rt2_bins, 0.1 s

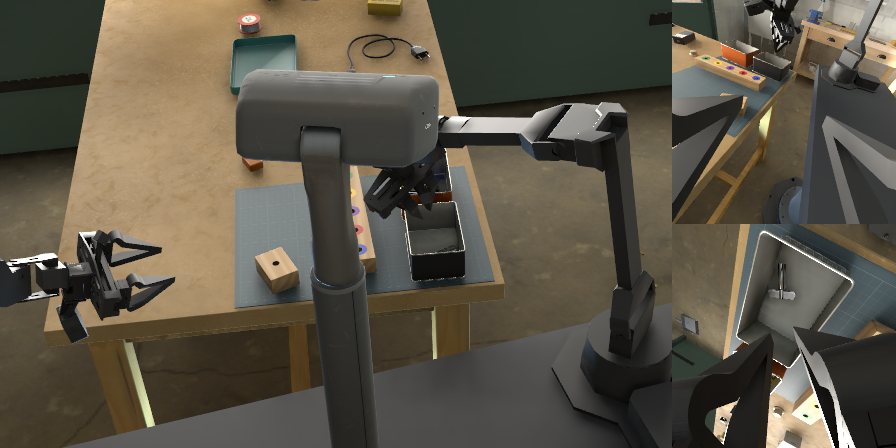R 383 -252 113, 18 -30 -94, -45 82 -35, 18. L 270 174 207, 16 -94 -29, -99 -16 -4, 66. Camera -980 136 1262, 76 -14 -64, -24 -97 -8

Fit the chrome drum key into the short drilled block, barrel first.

0 128 122 123 130 140 107 186 128 128 128 128 128 128 0
